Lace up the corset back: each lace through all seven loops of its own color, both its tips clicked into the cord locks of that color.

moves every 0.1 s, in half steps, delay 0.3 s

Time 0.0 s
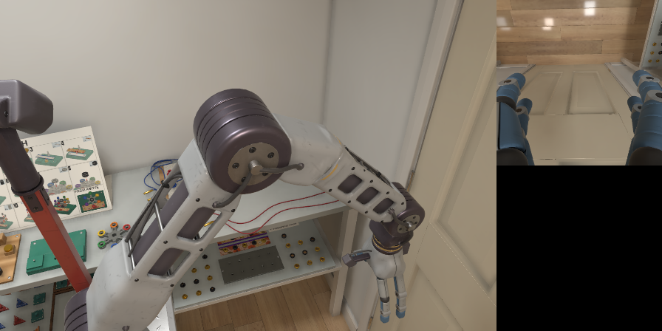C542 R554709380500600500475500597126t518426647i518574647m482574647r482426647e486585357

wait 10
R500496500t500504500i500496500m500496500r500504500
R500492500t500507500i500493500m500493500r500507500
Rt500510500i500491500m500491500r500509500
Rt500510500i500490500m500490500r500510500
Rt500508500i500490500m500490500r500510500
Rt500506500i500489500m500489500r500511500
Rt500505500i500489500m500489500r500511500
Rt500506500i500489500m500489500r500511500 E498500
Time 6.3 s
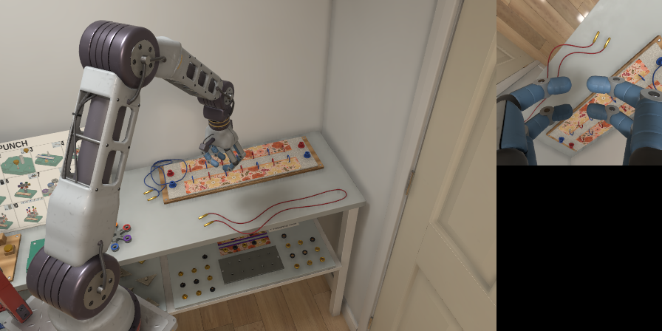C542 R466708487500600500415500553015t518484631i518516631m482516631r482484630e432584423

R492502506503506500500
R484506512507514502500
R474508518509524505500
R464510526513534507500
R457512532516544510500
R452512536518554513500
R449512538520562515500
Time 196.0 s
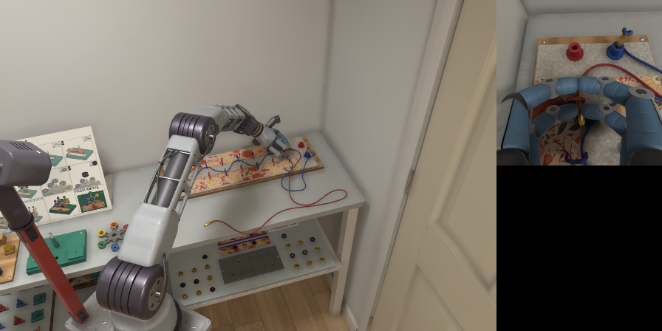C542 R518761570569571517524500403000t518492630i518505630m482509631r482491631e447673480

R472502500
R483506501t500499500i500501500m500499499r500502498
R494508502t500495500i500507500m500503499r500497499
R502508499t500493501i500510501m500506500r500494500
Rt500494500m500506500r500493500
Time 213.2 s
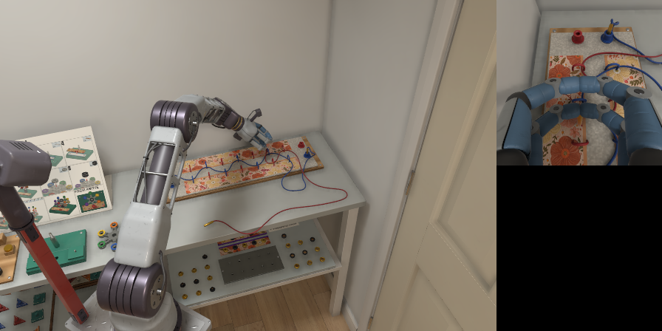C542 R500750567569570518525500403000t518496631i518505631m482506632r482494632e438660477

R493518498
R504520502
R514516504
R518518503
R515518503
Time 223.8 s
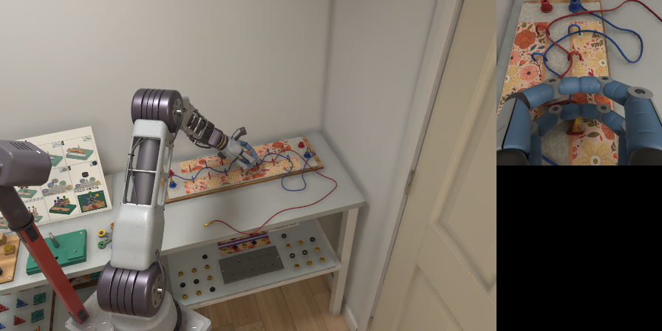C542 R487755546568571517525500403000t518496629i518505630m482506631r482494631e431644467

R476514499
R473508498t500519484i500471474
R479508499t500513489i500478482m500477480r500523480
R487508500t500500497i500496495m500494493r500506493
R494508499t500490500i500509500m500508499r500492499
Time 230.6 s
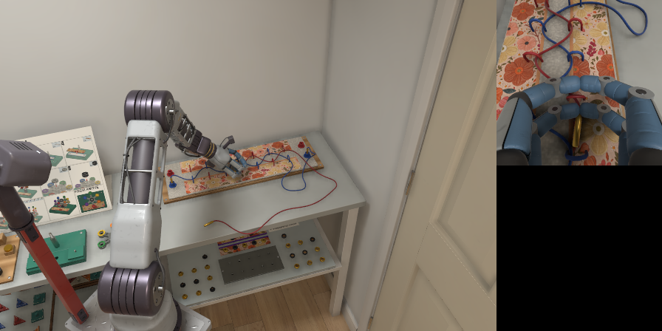C542 R476761543569570518525500403000t518495633i518507633m482507632r482493632e425646470

R495480504
R490474526i500468470m500467468
R486480552t500521481
R480492577
R477500593
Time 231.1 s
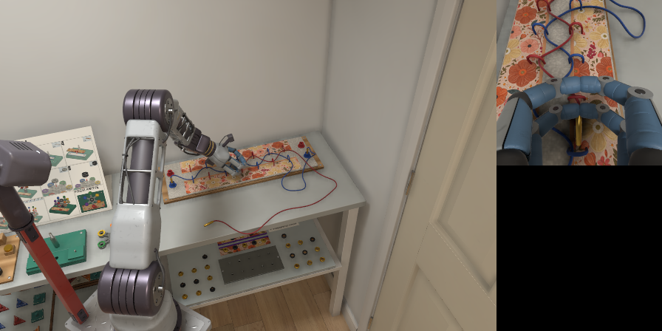C542 R476758544569570518525500403000t518497631i518506631m482506632r482494632e425645469

R471504595
R466500586
R463500553
R468498521
R494490502
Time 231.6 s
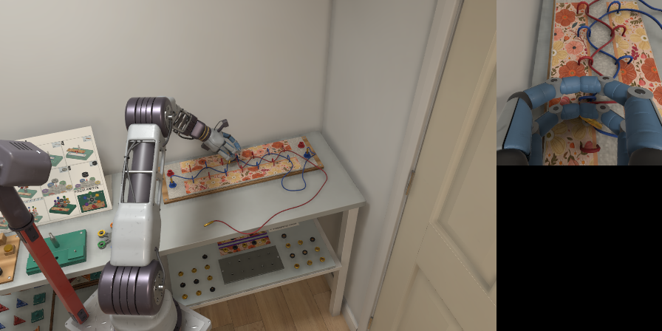C542 R471757563569570517525500403000t518497631i518506631m482506632r482494632e422655477

R524482498
R533478487
R523478471
R516480456
R516484449
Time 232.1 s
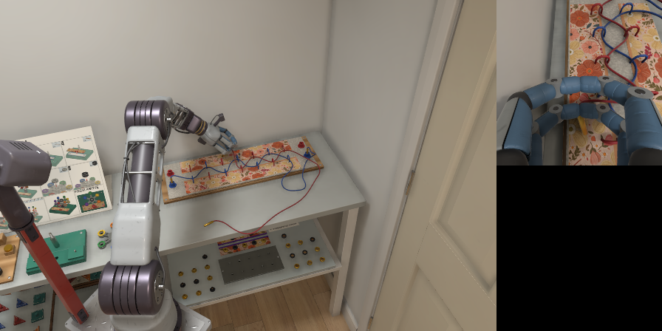C542 R467755569569570518525500403000t518497631i518506631m482506632r482494632e420659479

R508492465
hold
hold
R500500500
hold
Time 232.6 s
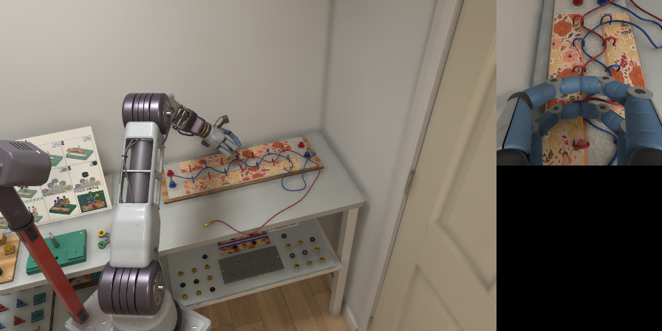C542 R472751560569570518525501403000t518497631i518506631m482506632r482494632e422650473

hold
hold
hold
hold
hold
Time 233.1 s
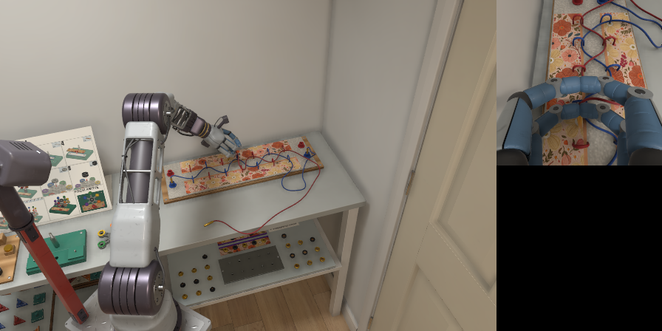C542 R472751560569570518525500403000t518497631i518506631m482506632r482494632e422650473

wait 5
R488496497
R475496494
R468500492
R474508493
R481514495
R492518499
R504518502
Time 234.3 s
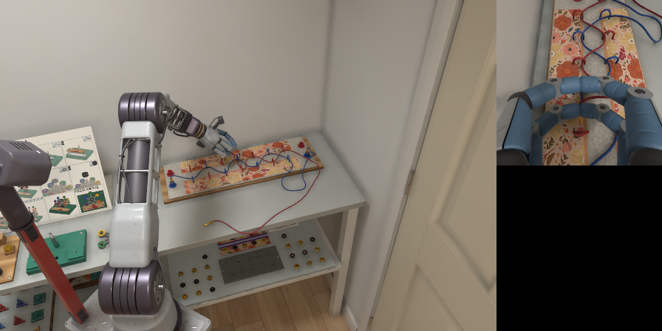C542 R467751559569570518525500403000t518497631i518506631m482506632r482494632e420649473

R514516504
R517516505
R514518504
R506518501
R498520497
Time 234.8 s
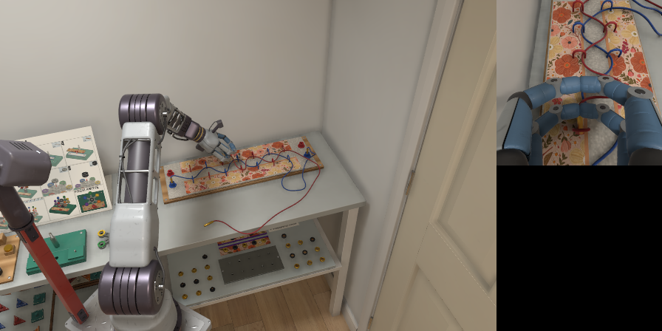C542 R466754559569570518525500403000t518497631i518506631m482506632r482494632e419651474

R485516494
R477510493t500520481i500469471r500533469
R479506493t500514487i500476480m500475478r500525478
R489508496t500499496i500494493m500493492r500507492
R497508500t500489500i500508499m500508498r500492498
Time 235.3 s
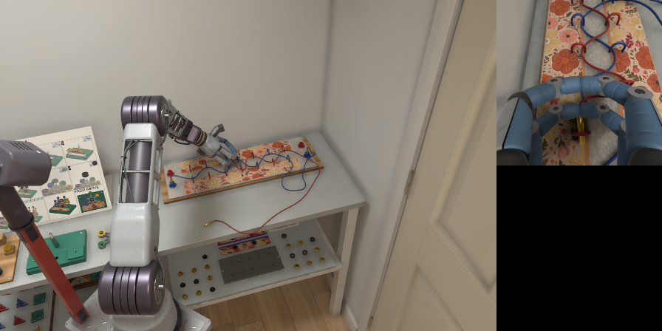C542 R466759559569570518525500403000t518497631i518506631m482506632r482494632e420654476

Rt500489501i500511501m500511499r500490499
Ri500510502m500511500r500489500
R500496500t500496500m500506501r500494501
R502482499m500501500r500499500
R499468498
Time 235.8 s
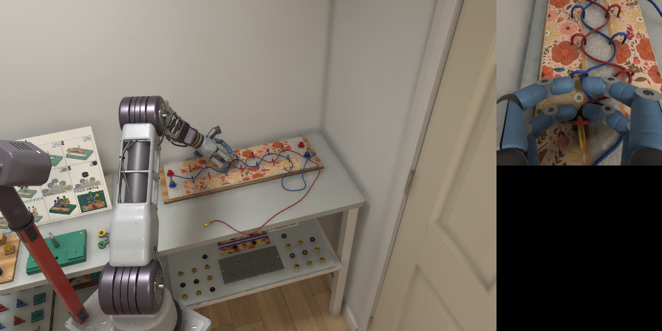C542 R464761558569570518525500403010t518486631i518512630m482513630r482487630e418654476

R489466496r500501500
R477476493
R468496492
R469512494
R482512497
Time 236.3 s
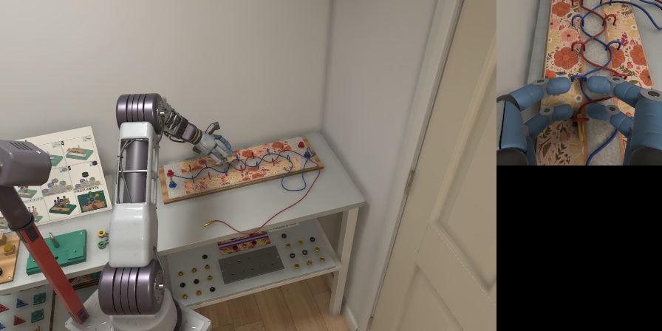C542 R463755557569570518525500403016t518484630i518516631m482516630r482484630e417651474

hold
R499502498
hold
R500502500
R502510499
R500520497t500502500i500498500m500498500r500501500
R500524497t500505500i500495500m500495500r500505500
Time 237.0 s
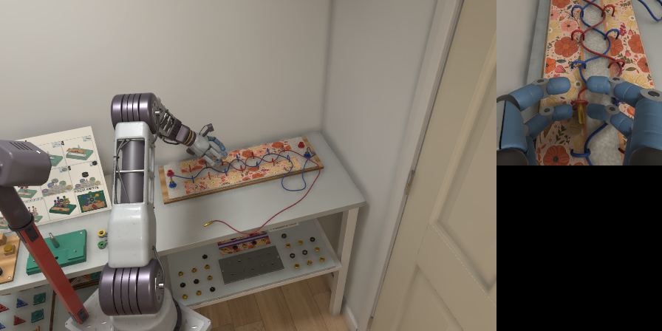C542 R458756556569570518525500403016t518484630i518516631m482516630r482484630e414650473

R500522500i500495500
Rt500504500i500495500m500495500r500505500
R500506500t500503500i500495500m500495500r500505500
Rt500503500i500495500m500495500r500505500
Rt500503500i500495500m500495500r500505500
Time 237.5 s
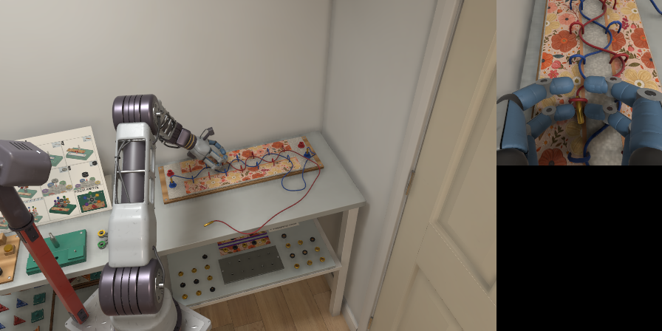C542 R458761556569570518525500403008t518488630i518512631m482513630r482487630e414652475

R500500500t500504500i500496500m500500499r500499500
Rt500504500m500500499r500500499
Rt500501499i500496498m500495498r500504498
Ri500496497m500495498r500505498
hold
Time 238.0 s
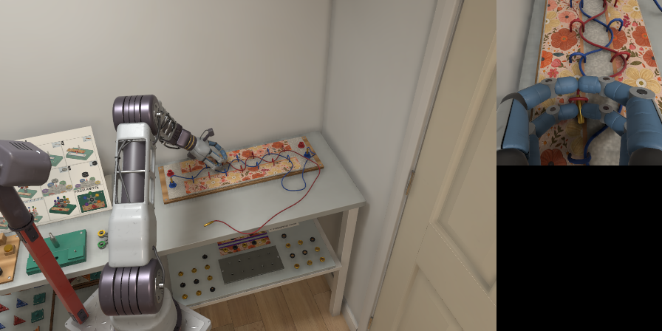C542 R458761556569570518525500403000t518492630i518506631m482509632r482491631e414653475

R500500500
R497492500
R493486498
R480486498
R472494497
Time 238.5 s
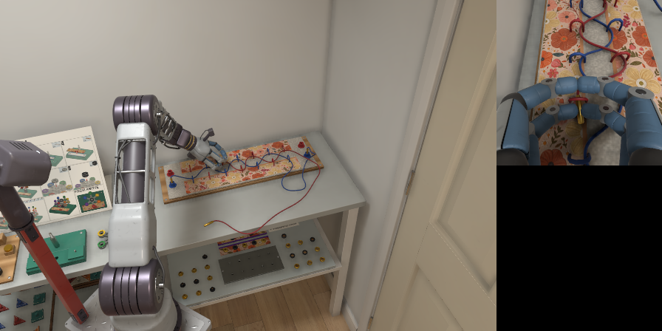C542 R458761556569570518525500403000t518492630i518505630m482509631r482490631e414653475

R466500496
R472504497
R482506499t500499499i500501499m500498498r500502498
R494510499t500495500i500507500m500503499r500497499
R500508500t500493500i500510500m500507499r500494499
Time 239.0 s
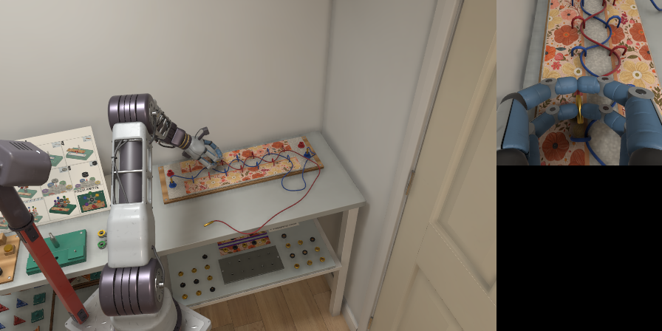C542 R452759555569570518525500403000t518492630i518505630m482509631r482490631e412651474

Rt500494501i500509501m500507500r500494500
R501500502
hold
R503492500i500501500
R506484501
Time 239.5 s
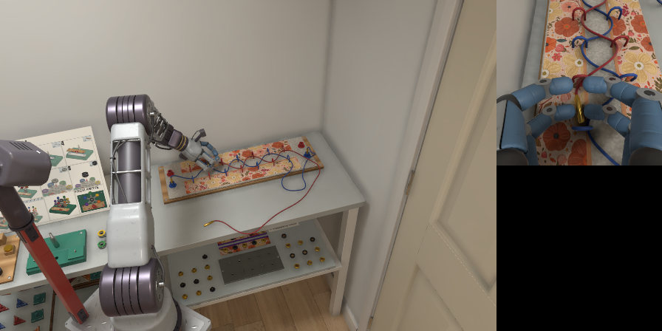C542 R450761555569570518525500403012t518485630i518513630m482514630r482486630e410652475

R510474500
R510470500
R507478499
hold
hold
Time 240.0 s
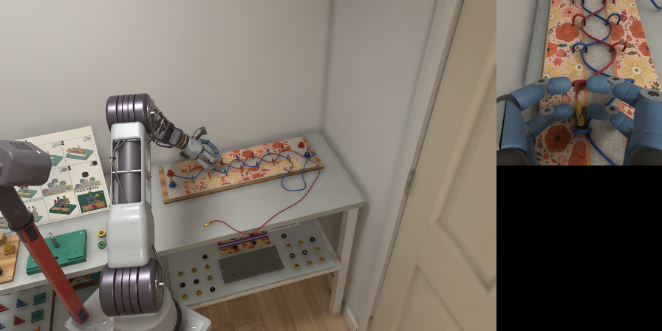C542 R451758555569570518525500403015t518484631i518516631m482516630r482484631e411651474

hold
R499478493500498500500
R498458481500494500500
R498452450500492500500
R502464422500490500500
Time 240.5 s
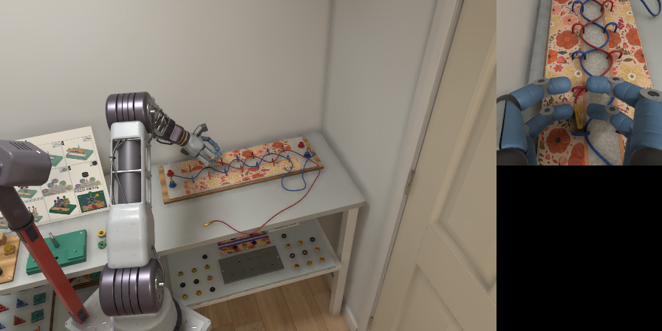C542 R452755555569570518525500403015t518484631i518516631m482516630r482484631e412649472

R505478404500488500500
R507496400500488500500
R507508397498490501500
R507508397498492501500
R509510398499492498500
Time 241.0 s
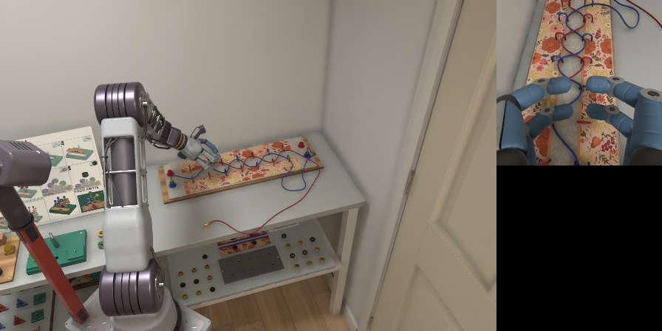C542 R453746538567570524534501406015t518484631i518516631m482516630r482484631e412634460

R509510398499490498500
R509512398500490500500
R509514398500490500500
R507526403500492500500
R504538412500492500500
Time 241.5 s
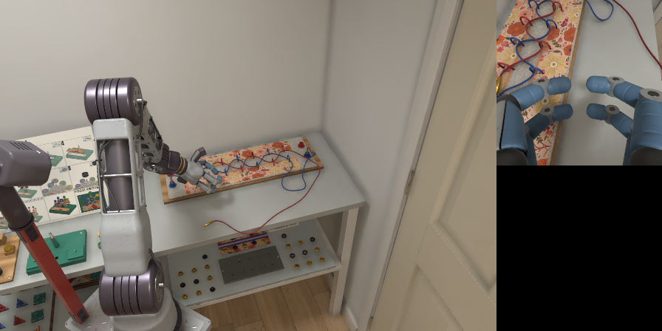C542 R454749512565570530542500409015t518484631i518516631m482516630r482484631e414624446

R504548441
R503552469498498501500
R501546489498498501500
R500532497
R500516500
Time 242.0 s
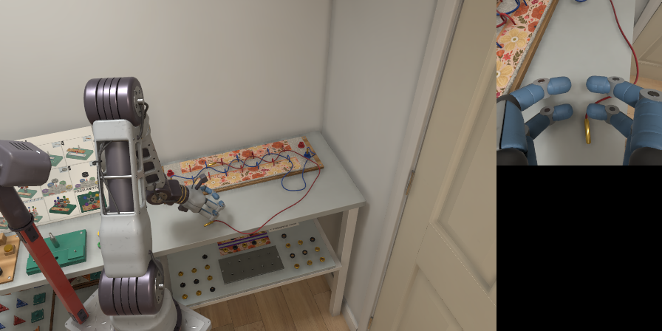C542 R455756492562570534548500412015t518484631i518516631m482516630r482484631e416622443

hold
hold
hold
R502506496
R504512492t500502500i500498500m500499500r500502500
R502516493t500505500i500495500m500495500r500505500
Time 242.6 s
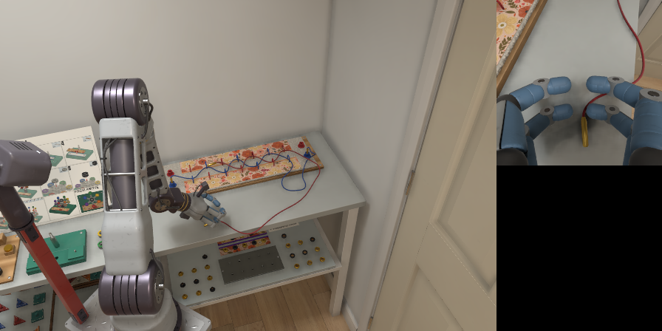C542 R455763490562571534549500413015t518484631i518516631m482516630r482484631e416626450

R500514497t500505500i500495500r500505500
R500510500t500504500i500495500m500495500r500505500
R500506500t500503500i500495500m500495500r500505500
Rt500503500i500495500m500495500r500505500
Rt500504500i500495500m500495500r500505500
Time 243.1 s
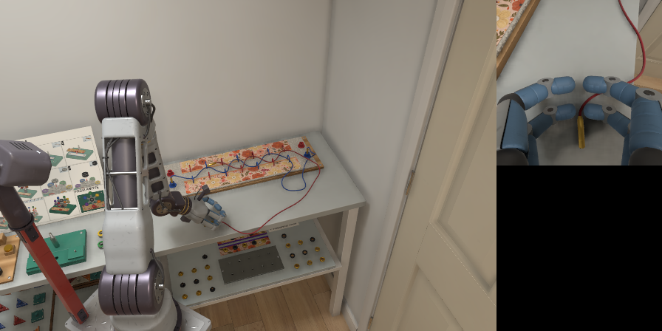C542 R456766489562571534549500413006t518489631i518511631m482512630r482488631e416628453

Rt500504500i500495500m500495500r500505500
Rt500504500i500494500m500495500r500506500
Rt500505499i500494499m500494499r500506499
Rt500506498m500496498r500502498
Rt500504498i500497497m500497497r500503497
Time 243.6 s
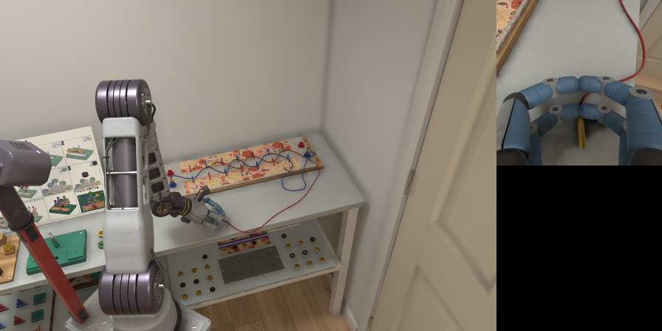C542 R456767489562571534549500413000t518493632i518506632m482507632r482494632e417629454

Rt500507494i500488492m500488492r500512492
Rt500514488i500477482m500478483r500523483
R501498502t500520482i500468471m500469472r500532471
R501490502t500521481i500467468m500467469r500533468
R503480500t500521481r500533468
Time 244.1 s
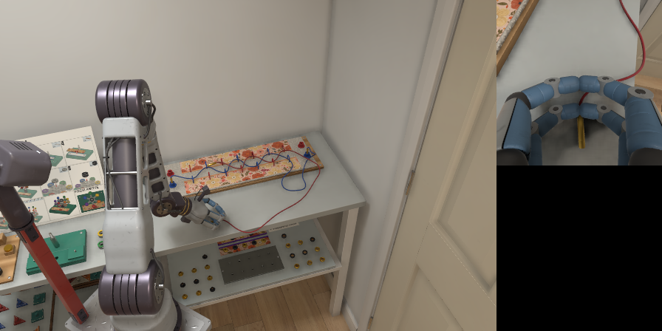C542 R456767489562571534549500413000t518495632i518506632m482507632r482494632e417629453

R508470504i500468469
R515464509
R523458513
R526456513
R517470509
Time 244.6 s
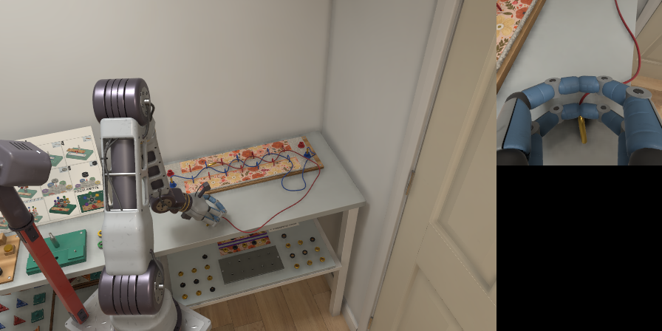C542 R457763489562571534549500413000t518496631i518505631m482506632r482494632e417626450

hold
hold
hold
hold
hold
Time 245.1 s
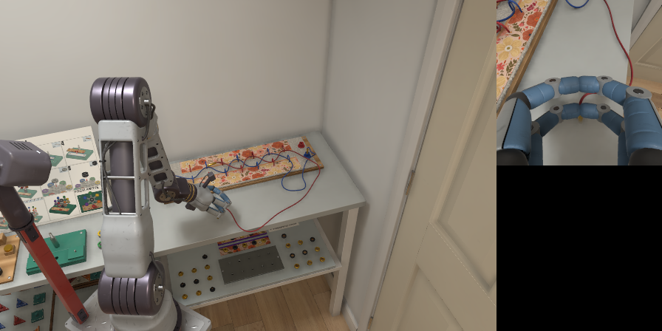C542 R461755492562571535549500413000t518496631i518505631m482506632r482495632e420621441

R522492505500502500500
R547482514500506500500
R573478524500508500500
R587478533500508500500
R597482538500508500500
R598484542500510500500
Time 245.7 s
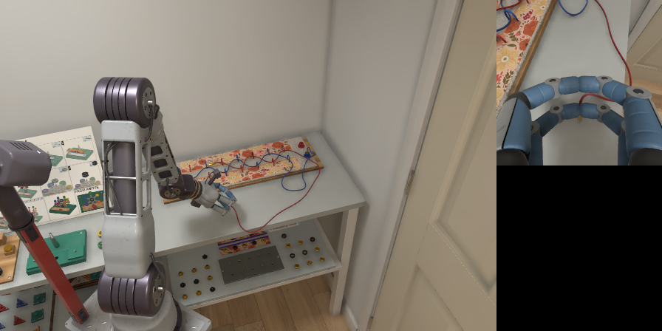C542 R467753494563571533546500411000t518496631i518505631m482506632r482495632e422620440

R597488545500510500500
R597490545500508500500
R597490545502508499500
R596490543502510499500
R596490543500510500500
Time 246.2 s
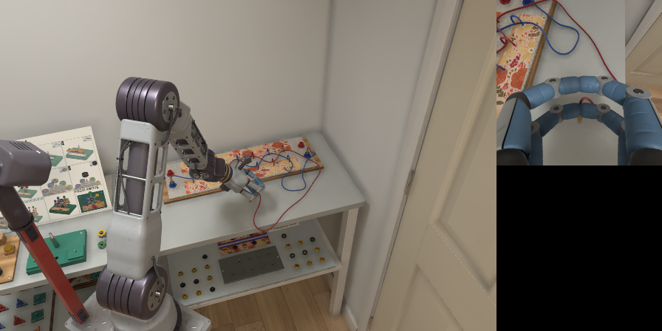C542 R493749504565571528539500408000t518496631i518505631m482506632r482495632e434622441

R596490546500508500500
R596490546499508498500
R594490548500508497500
R588490555502506496500
R579490567504502489500
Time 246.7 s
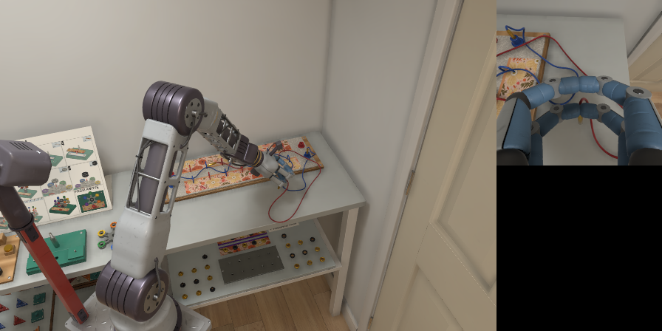C542 R518746515567571523532500405000t518496631i518505631m482506632r482495632e446629446

R556490583506498482500
R535490595508492475500
R508490603510486471500
R491492604512484467500
R483494603514484466500
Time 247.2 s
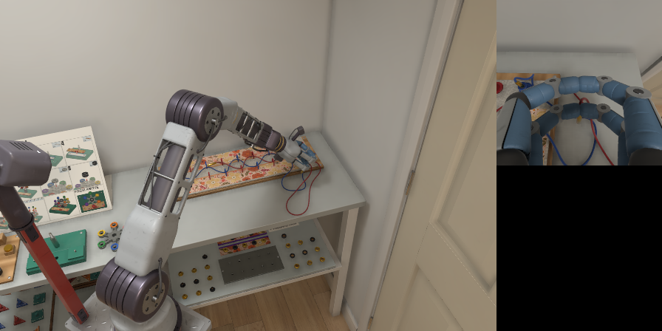C542 R538743532573564523529500404000t518496631i518505631m482506632r482495632e455641455

R481496602515482468500
R485498599515482468500
R488502594516482469500
R495508581514484473500
R502506563514488479500
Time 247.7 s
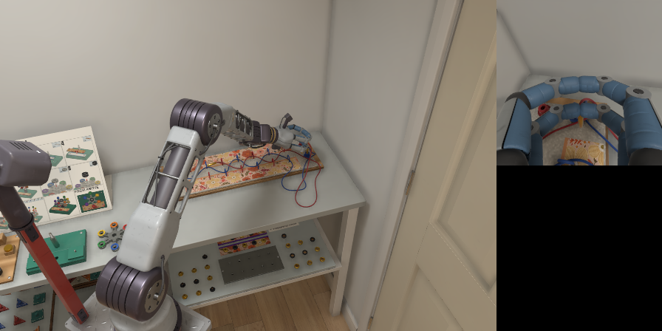C542 R537741557583542537541500409000t518496631i518505631m482506632r482495632e453654468

R507508543509490485500
R505506529505494491500
R504502512503496495500
R501502504
hold
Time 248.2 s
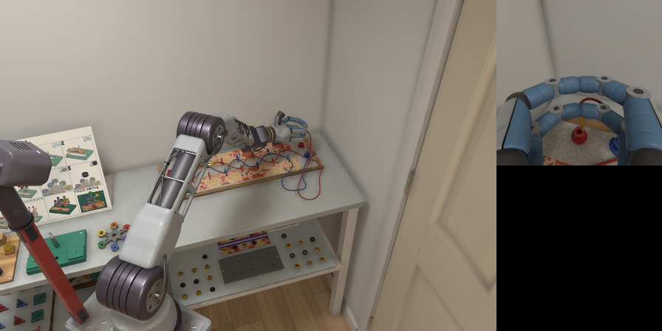C542 R536742576584519551552500414000t518496631i518505631m482506632r482495632e454670477

hold
hold
hold
hold
hold
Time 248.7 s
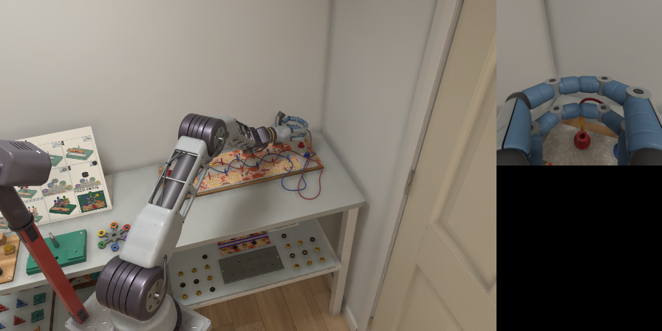C542 R537742578584517552553500415000t518496631i518505631m482506632r482495632e454673477

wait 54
R496506498
R493512498
R496514498
R501512502
R505510503
R505512503
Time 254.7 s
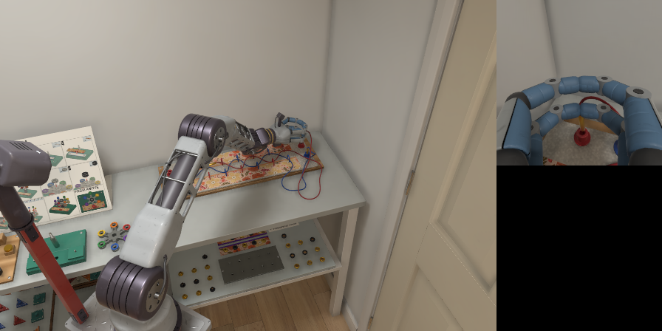C542 R536743577584517552553500415000t518496631i518505631m482506632r482495632e454673478

R504510502
R501508502
R502504499
R502506499
R503508498
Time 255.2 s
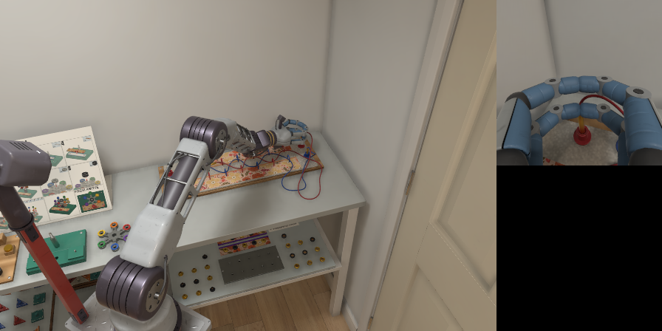C542 R537746578584517552553500415000t518496631i518505631m482506632r482495632e455675478

R502508499
R502508499
R502510499
R500510497
R500510497
